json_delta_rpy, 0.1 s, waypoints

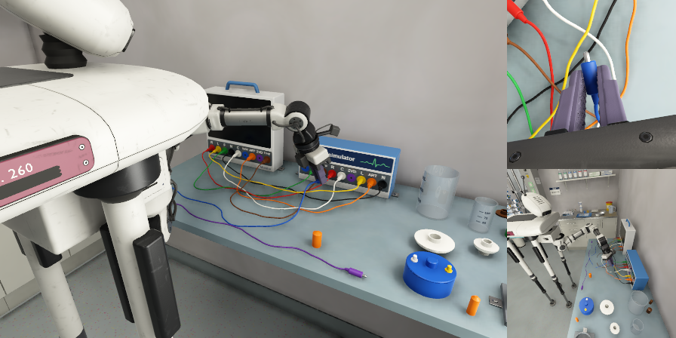R 748 -188 96, 34 -23 -91, -56 -83 0, 13. Base. Camera -103 -472 535, 77 47 -42, 51 -86 -2

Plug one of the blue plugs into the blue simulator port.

{"arm": {"position": {"x": 49.8, "y": 59.5, "z": -7.8}, "rotation": {"roll": 0.1, "pitch": 0.1, "yaw": 17.3}, "grip": 0.00}, "base": {"forward": 0.4, "left": -0.1, "turn_left": 0.0}}
